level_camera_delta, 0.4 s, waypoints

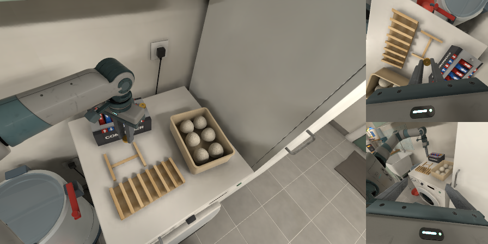R 570 360 143, -88 43 20, 36 34 87, 128. L -117 559 338, 0 100 -1, -91 1 41, 24. Base. Camera 701, 11 79 60, 99 -14 0

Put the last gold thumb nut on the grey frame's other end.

R500500500500500500500 L403500564501458502488 B500500500
